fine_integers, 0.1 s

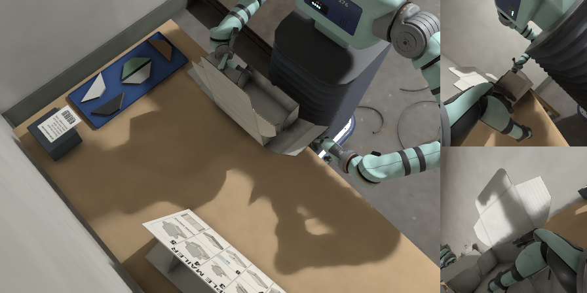R 341 -113 883, 1 100 -4, 98 0 18, 78, tips 17 -5 105, 18 84 106, 4 87 105. L 354 228 886, -1 -36 -93, 3 93 -36, 41, tips 12 -7 106, 18 -72 105, 4 -49 97. Base. Camera 978 390 2194, -30 -27 -92, -69 73 1
34090,-11273,88327,-11521,-13666,-13262,7754,1731,-485,10509,1802,8393,10592,428,8664,10503,35358,22795,88579,-537,-30810,5806,4131,1224,-696,10581,1761,-7243,10504,407,-4932,9695,0,0,0

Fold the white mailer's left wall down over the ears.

34055,-11231,88118,-11495,-13647,-13277,7885,1246,-673,10460,1819,8578,10522,329,8574,10526,36218,18901,90813,-657,-30787,5830,4536,1261,-612,10452,1745,-7219,10504,351,-6168,10276,-1,-2,0
